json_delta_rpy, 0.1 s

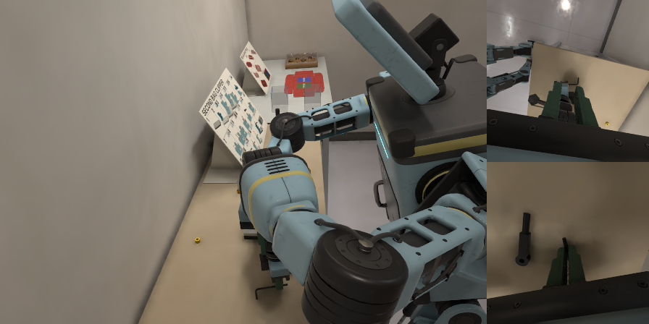R 371 85 31, 0 0 -100, -24 97 0, 5. L 366 204 291, 0 0 -100, 100 1 0, 21. Base. Camera 282 757 851, 18 -84 -52, -98 -15 -11

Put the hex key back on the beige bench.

{"right": {"position": {"x": -0.2, "y": 0.3, "z": -6.0}, "grip": 0.00}}
